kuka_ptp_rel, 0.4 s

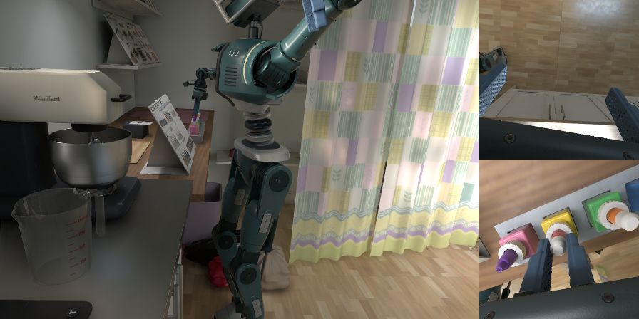R joints 97 144 -103 116 -98 75 -1, 100 -596 1001, 15 -7 -99, -45 -89 0, 17. L joints 27 141 -28 80 -63 115 -59, 143 607 1383, -29 13 -95, 42 91 0, 110. Torso joints 496. Base. Camera 533 1240 1321, -34 -89 -30, -94 34 5

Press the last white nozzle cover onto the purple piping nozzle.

R: PTP_REL {A1 -0.45, A2 -0.35, A3 0.86, A4 -0.18, A5 0.83, A6 0.82, A7 0.03}
R: GRIP(25.0)
